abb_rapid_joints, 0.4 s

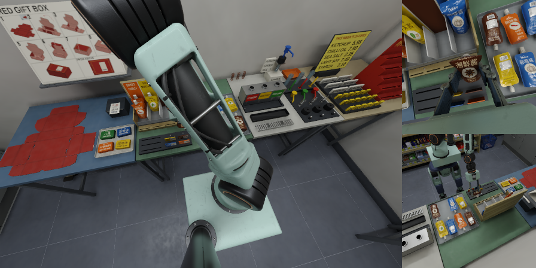R joints -48 34 -27 134 -14 -9 -137, 467 138 127, 45 0 -89, 1 -100 0, 50. Torso joints 437. Base. Camera -15 121 757, 49 -10 -87, -20 -98 0
MoveAbsJ [-48.4,33.7,-26.9,133.8,-14.2,-8.9,-137.4], vmax, fine, tool0;
g_MoveTo 50.3;
Set_torso [437.5];
Set_base [0.0,0.0,0.0];

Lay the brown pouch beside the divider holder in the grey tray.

MoveAbsJ [-15.6,28.7,-3.7,130.3,-27.0,4.4,-141.1], vmax, fine, tool0;
g_MoveTo 49.6;
Set_base [-0.1,0.2,0.0];
